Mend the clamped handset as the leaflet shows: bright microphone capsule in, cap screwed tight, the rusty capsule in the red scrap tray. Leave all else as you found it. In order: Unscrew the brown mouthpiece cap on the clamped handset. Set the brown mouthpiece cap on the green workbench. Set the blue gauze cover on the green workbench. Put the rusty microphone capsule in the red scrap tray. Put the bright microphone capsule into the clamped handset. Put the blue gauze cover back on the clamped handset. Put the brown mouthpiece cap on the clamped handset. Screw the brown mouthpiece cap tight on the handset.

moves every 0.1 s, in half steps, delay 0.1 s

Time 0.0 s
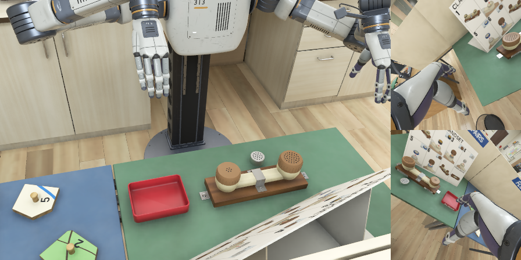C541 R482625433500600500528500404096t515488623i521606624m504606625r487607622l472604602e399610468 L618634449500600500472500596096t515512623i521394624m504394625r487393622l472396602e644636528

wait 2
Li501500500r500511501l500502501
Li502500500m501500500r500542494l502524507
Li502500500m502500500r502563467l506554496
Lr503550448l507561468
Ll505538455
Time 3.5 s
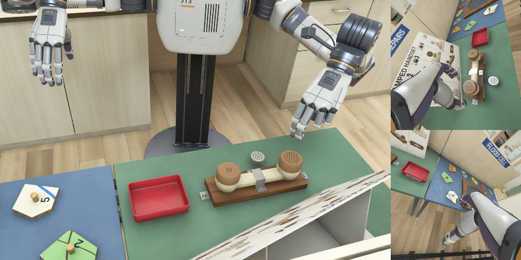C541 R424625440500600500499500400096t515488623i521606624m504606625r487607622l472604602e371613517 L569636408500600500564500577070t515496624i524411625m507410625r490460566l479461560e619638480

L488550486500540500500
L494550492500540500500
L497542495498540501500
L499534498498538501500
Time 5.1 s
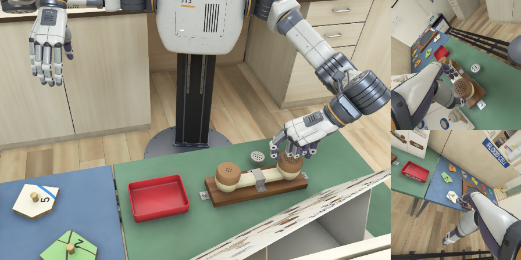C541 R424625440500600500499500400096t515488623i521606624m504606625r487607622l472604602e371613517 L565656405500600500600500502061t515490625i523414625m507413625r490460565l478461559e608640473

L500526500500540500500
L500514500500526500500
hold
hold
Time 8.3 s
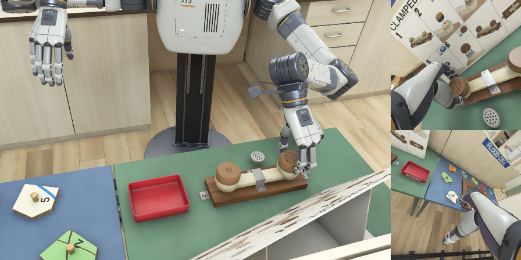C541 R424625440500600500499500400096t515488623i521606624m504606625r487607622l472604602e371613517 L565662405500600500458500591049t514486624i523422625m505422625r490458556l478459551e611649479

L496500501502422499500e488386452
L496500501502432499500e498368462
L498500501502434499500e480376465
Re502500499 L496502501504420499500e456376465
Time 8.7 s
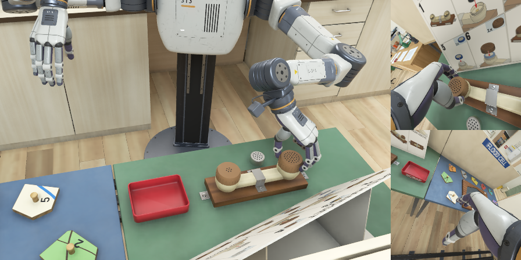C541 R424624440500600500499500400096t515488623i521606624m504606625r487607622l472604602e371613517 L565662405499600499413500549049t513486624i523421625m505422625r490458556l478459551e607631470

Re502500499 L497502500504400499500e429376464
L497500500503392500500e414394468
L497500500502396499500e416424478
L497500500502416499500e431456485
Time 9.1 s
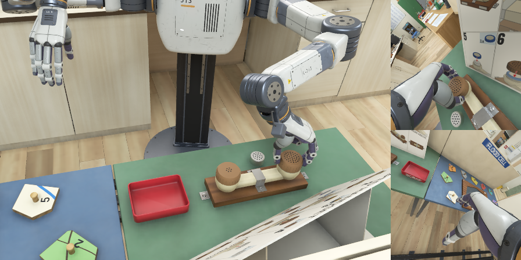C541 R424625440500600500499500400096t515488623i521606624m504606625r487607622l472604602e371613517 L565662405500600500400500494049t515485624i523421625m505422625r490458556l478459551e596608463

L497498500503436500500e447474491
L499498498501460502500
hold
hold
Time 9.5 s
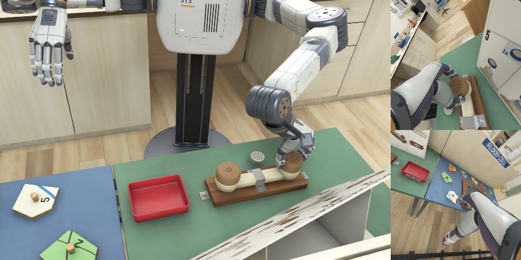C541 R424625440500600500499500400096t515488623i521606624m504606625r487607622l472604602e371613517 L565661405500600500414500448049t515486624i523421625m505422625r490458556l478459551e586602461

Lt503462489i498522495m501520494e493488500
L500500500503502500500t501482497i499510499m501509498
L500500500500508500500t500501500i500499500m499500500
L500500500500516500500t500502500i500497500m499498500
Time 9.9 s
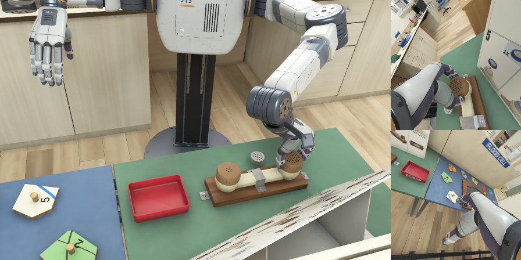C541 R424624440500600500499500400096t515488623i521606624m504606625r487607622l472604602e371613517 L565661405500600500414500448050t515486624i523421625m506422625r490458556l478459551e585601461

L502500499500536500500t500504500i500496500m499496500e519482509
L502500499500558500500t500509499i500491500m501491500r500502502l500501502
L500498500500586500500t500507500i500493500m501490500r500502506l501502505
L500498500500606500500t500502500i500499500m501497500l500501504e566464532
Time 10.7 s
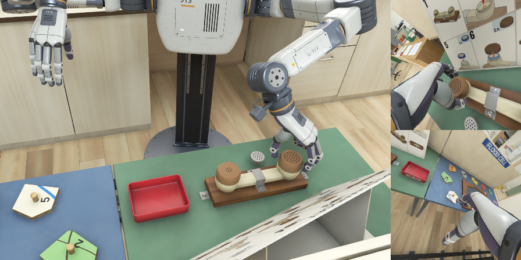C541 R424625440500600500499500400096t515488623i521606624m504606625r487607622l472604602e371613517 L565662405500600500416500554064t515493624i523414625m506414625r490460562l478460556e603593470

L500500500501620502500r500500502l500500502
L501500502501618502500r500500502e585520562
L502500499500608503500r500500502
L502498499498598501500l501500501
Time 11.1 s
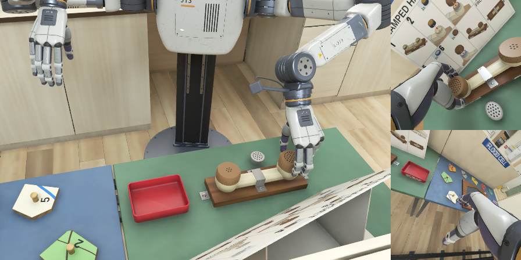C541 R424625440500600500499500400096t515488623i521606624m504606625r487607622l472604602e371613517 L565662405501600501484499599063t515492624i523414625m506414625r490460565l478460558e621594482

L502500496498590501500e536522531
L503500498500584503500
L503500498501578502500
L502500496501576502500e508548497
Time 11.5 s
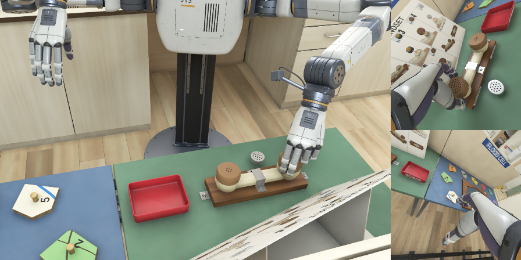C541 R424625440500600500499500400096t515488623i521606624m504606625r487607622l472604602e371613517 L565661405501600500544499590063t515492624i523414625m506414625r490460566l479460559e628598489

L500500497501580502500e500568486
Re500496500 L502502499501584502500e490582475
L502500499501592502500
L502502499501604502500
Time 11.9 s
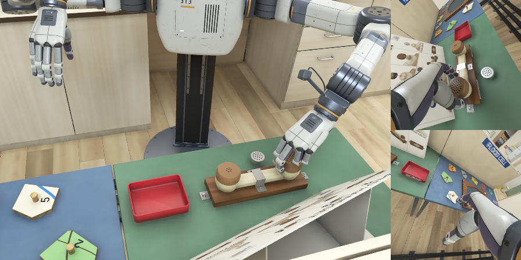C541 R424624440500600500499500400096t515488623i521606624m504606625r487607622l472604602e371613517 L565661405501600500585499553063t515492624i523414625m506414625r490460566l479460559e629610487

L497500500500610500500
L497502500500612500500e415510430
L498500501500602500500
L500500500500582500500
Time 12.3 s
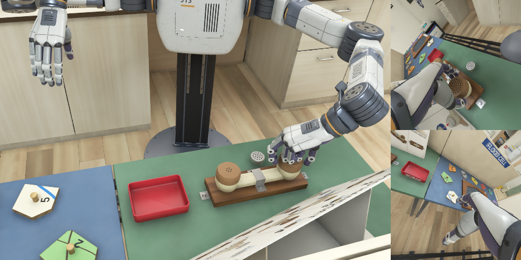C541 R424625440500600500499500400096t515488623i521606624m504606625r487607622l472604602e371613517 L565661405500600500599500489063t515492624i523414625m506414625r490460566l479460559e616616475

L500498500502556499500
L500498500500528497500
hold
hold
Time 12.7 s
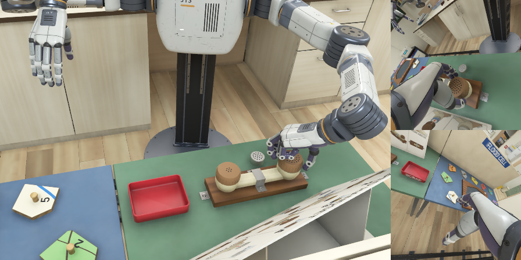C541 R424625440500600500499500400096t515488623i521606624m504606625r487607622l472604602e371613517 L565661405499600501586501450063t515492624i523414625m506414625r490460566l479460559e604616467

L502500499t500494500i500505500m500505500
L500500497499496498500
Lt500494500i500505500m500505500
L502498499500496500500t499500500i500505500m500505500
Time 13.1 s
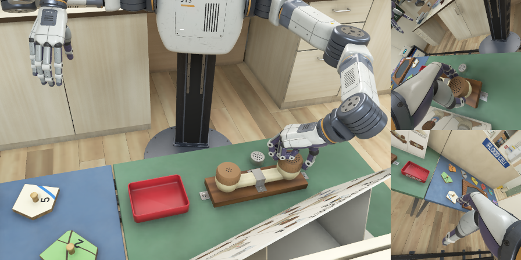C541 R424625440500600500499500400096t515488623i521606624m504606625r487607622l472604602e371613517 L565661405500600500587500451055t515488624i523418625m506418625r490460566l479460559e604616467

L500498500500490500500t500501500i500501500m500501500
L500500500500480500500t501484498i500507499m500507498r500500499
L502500499500460500500t502467493i499514498m499514496r500500497l500500498e544498525
L502500499500440500500t504457487i498521496m499521494
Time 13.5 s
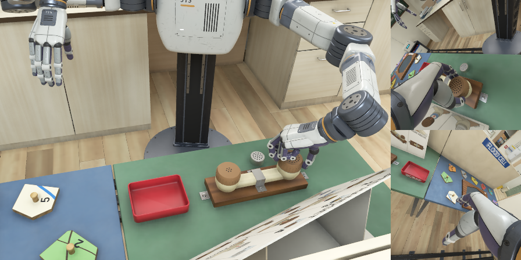C541 R424625440500600500499500400096t515488623i521606624m504606625r487607622l472604602e371613517 L565661405500600500591500459052t515487624i524420625m506420625r490460565l479460559e606616468

Re500502500 L500500500500414500500t503459488r500500497l501500497e582494557
L500500500498394501500t503458486i498523495m500523493r500500497
L500500500498390501500r500500497l501499498
L500500500498394501500r500500497l500500498e560468558
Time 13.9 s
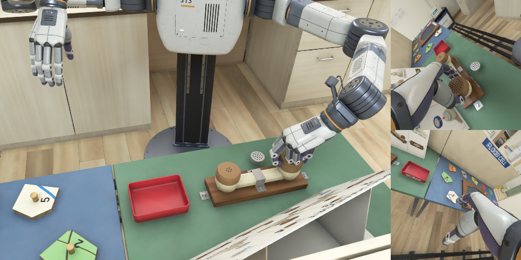C541 R424625440500600500499500400096t515488623i521606624m504606625r487607622l472604602e371613517 L566661405501600500598499520050t515485624i524421625m506420625r490460562l479460556e621615478

Re500500500 L500500500498402501500
L500500500498410501500r500499497l500500498e526458533
L500500500498416501500
L499500498500416500500
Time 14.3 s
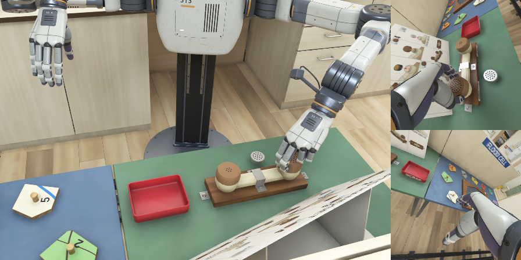C541 R424625440500600500499500400096t515488623i521606624m504606625r487607622l472604602e371613517 L565661405501600500571499571049t515485624i524421625m507420625r491460559l479460554e630609488

L499500498501414502500r499499498l500499498e489464495
L499500498500412500500
L499500498500404500500
L499500498500396500500t505458486r500498499l500499499e454476459
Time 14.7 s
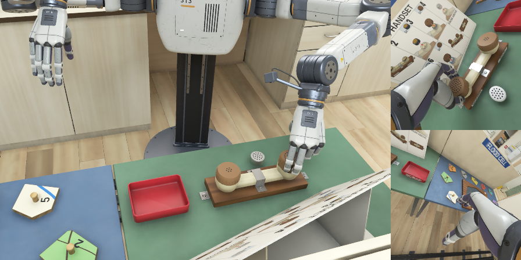C541 R424625440500600500499500400096t515488623i521606624m504606625r487607622l472604602e371613517 L565661405500600501520499598049t514485624i524421625m507420625r490459556l478459551e628602488

L500500497498388501500
L500500497499382498500e419478437
L500500497500380497500
L500498497500380497500e402494437
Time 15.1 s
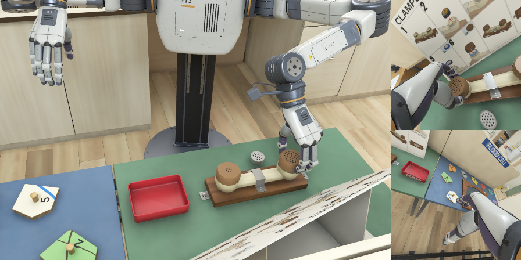C541 R424624440500600500499500400096t515488623i521606624m504606625r487607622l472604602e371613517 L565661405499600500439500579049t514486624i524422625m507421625r490457555l478458550e617598478

L502498499500378500500
L500500500502378499500t506456486m499521494e401498452
L500500500502382499500e399486461
L500500500502390499500e403480470
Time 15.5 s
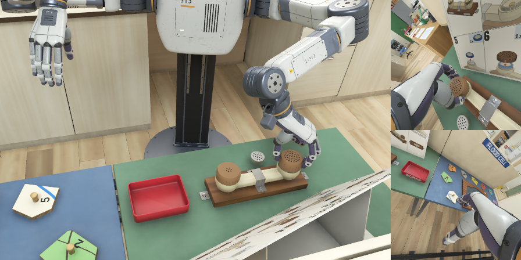C541 R424625440500600500499500400096t515488623i521606624m504606625r487607622l472604602e371613517 L565661405500600500400500508049t514486624i524422625m507421625r490457555l478458550e599598467

L500498500502408499500
L500498500502428499500
L500500500500454500500
hold
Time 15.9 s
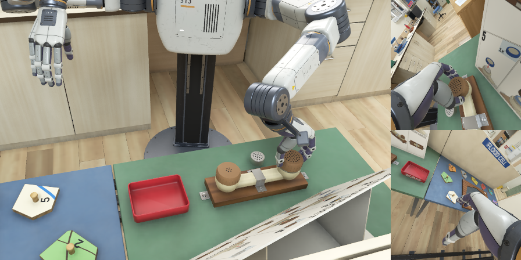C541 R424625440500600500499500400096t515488623i521606624m504606625r487607622l472604602e371613517 L565661405501600500410500456049t514486624i524422625m506421625r490457555l478458550e585597462

hold
L500500500503500500500t508456486
Le493494500
hold
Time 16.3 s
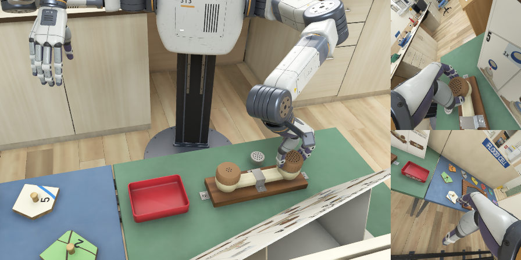C541 R424625440500600500499500400096t515488623i521606624m504606625r487607622l472604602e371613517 L565661405501600500415500448049t514486624i524422625m506421625r490457555l478458550e584598461

hold
hold
Lt504470494i498514498m499514497
L502500499501502502500t501493500i500503500m500503500
L502500499501508502500t500501500i500499500m500499500
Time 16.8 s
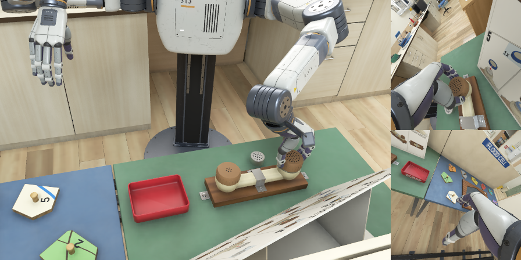C541 R424625440500600500499500400096t515488623i521606624m504606625r487607622l472604602e371613517 L565661405500600500415500448050t515486624i524422625m506421625r490457555l478458550e583597461

L500500500500516500500t500503500i500497500m501497500
L499500498502536499500t500507499i500493500m501493500r500501501l500500501
L500500500502558499500t500508500i500491500m500491500r500502504l500502504
L500500500501586502500t500504500i500496500m500496500l501503504
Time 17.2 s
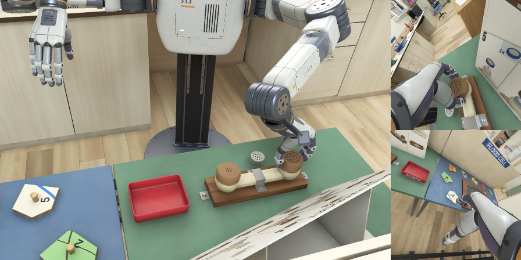C541 R424625440500600500499500400096t515488623i521606624m504606625r487607622l472604602e371613517 L566661405501600500409500459058t515491624i524418625m507417626r490457556l478458551e585596462

L500500503501606502500t500499500r500501506l500501503e567462533
L500500500500618500500i500502500m500502500r500501504l500500502
L500500500500620500500l500500502e585472548
L500500500500620500500t500499500r500500502
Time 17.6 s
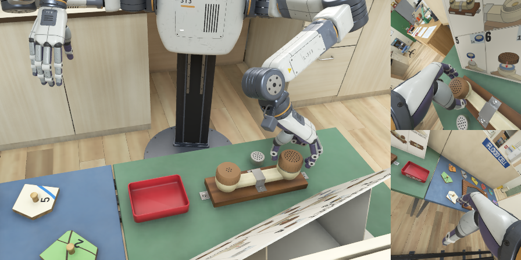C541 R424625440500600500499500400096t515488623i521606624m504606625r487607622l472604602e371613517 L566661405500600500403500526065t515494624i524414625m506413626r490459562l478460555e597590468

L500500503501620502500r500500502l501500502e595498558
L500500503501620502500r500500502
L500500500500616503500r500500502l500500502e586520560
L502500499500606503500l500500502
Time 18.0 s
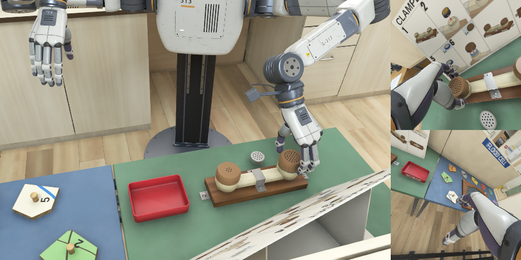C541 R424625440500600500499500400096t515488623i521606624m504606625r487607622l472604602e371613517 L565661405501600501455499589064t515493624i524414625m506414626r490460564l479460557e615589479

L502500499498596501500
L502500499500588503500
L502500496500582503500l501501501
L502500496501576502500
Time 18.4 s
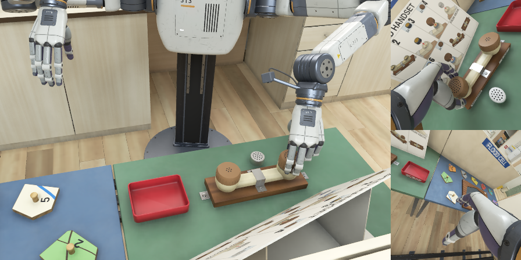C541 R424625440500600500499500400096t515488623i521606624m504606625r487607622l472604602e371613517 L565661406501600500523499597064t515493624i524414625m506414626r490459566l478460559e627595488

L500500497501576502500e512556496
L500500497501580502500e505576487
L502502499501584502500e493582476
Re502502496 L503502500500592500500
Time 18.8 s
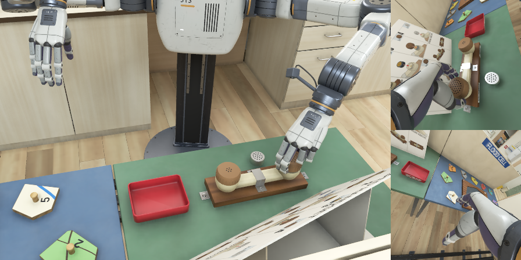C541 R424625440500600500499500400096t515488623i521606624m504606625r487607622l472604602e371612517 L565660405501600500565499576064t515493624i524414625m506414626r490460566l479461560e629605488

L503502500500602500500
L499500498500610500500
L496498498501612502500
Re500502500 L497500500501604502500e407500433
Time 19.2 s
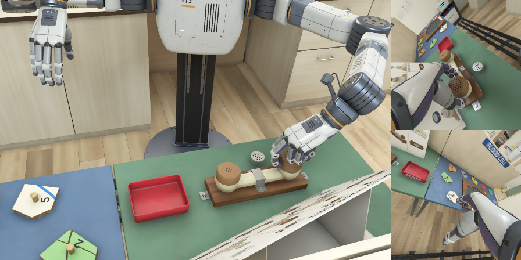C541 R424625440500600500499500400096t515488623i521606624m504606625r487607622l472604602e371613517 L566661405501600500598499521064t515493624i524414625m506414626r490460566l479461560e621615479

L500500500500584500500
L500498500500558497500
L500498500500528497500
hold
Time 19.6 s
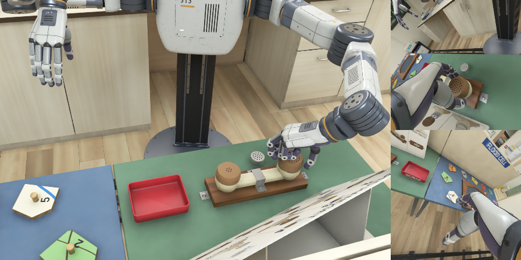C541 R424625440500600500499500400096t515488623i521606624m504606625r487607622l472604602e371613517 L565661405499600500589501454064t515493624i524414625m506414626r490460566l479461560e606615468

L503500500
hold
Lt500495500i500504500m500504500
Lt500494500i500505500m500505500
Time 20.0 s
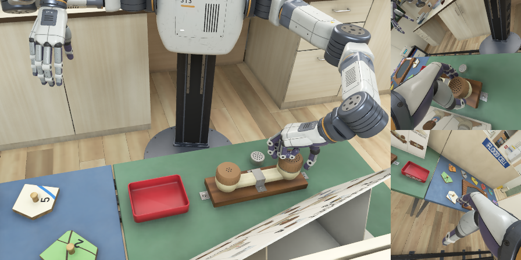C541 R424625440500600500499500400096t515488623i521606624m504606625r487607622l472604602e371613517 L565661405500600500587500450064t515493624i524414625m506414626r490460566l479461560e604615467

Lt500494500i500505500m500505500
L500502500499498498500t500495500i500505500m500505499
L500500500499496498500t500501500i500505500m500506499
L502500499500490500500t501489500i499505500l500500499
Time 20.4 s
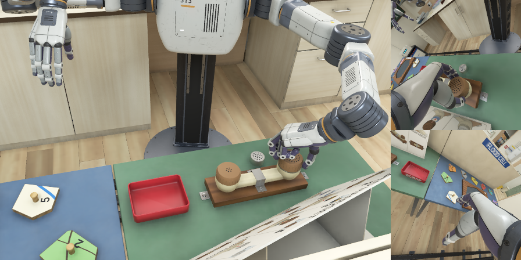C541 R424625440500600500499500400096t515488623i521606624m504606625r487607622l472604602e371613517 L565661405500600500587500451054t515488624i524419625m506419626r490460566l479461560e604615467

L502500499500484500500t502472495i499512498m500512497r500500497l500500498
L502500499500466500500t504457487i498520496m499519494l500500497
L500500500500444500500t504458487i498521496m499520494r500500497l501500497
L500500500498418501500t504457486i497523495m499523493r500500497e580496554
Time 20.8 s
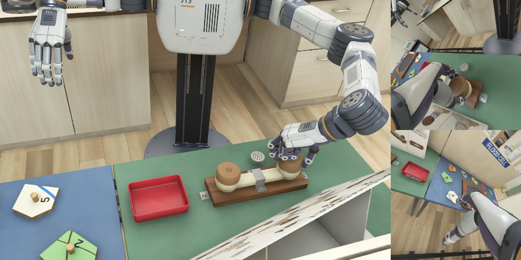C541 R424625440500600500499500400096t515488623i521606624m504606625r487607622l472604602e371613517 L565661405501600500593499462050t515485624i524421625m506420625r490460564l479461558e608615469

L500500500498396501500t504458486r500500497l501499497
L500500500498390501500r500500497
L502500499498394501500r500500497l500500498e562468561
L502500499498400501500r500499497l500500498
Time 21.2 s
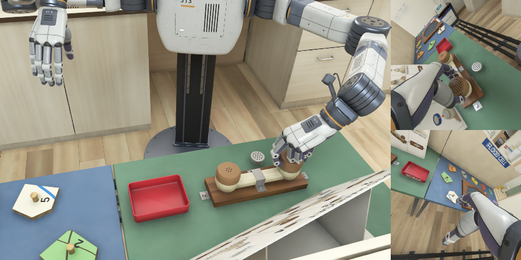C541 R424625440500600500499500400096t515488623i521606624m504606625r487607622l472604602e371613517 L565661405501600500597499526049t515485624i524421625m505421625r490460560l479460554e624614481

L500500500498410501500
L499500498498414501500e512462521
L500500497498416501500t502458486r499499499l500499499
L499500498500416500500e492460499
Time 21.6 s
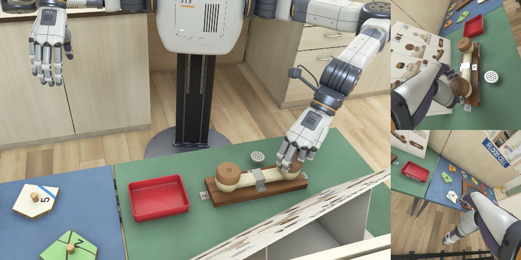C541 R424625440500600500499500400096t515488623i521606624m504606625r487607622l472604602e371613517 L565661405501600500567499574049t516485625i524421625m505421625r491459558l479460553e630606489

L502500499500414500500
L502500499500406500500r500499499l500499499e470470475
L502500499498398501500
L502500499497388500500e440476449
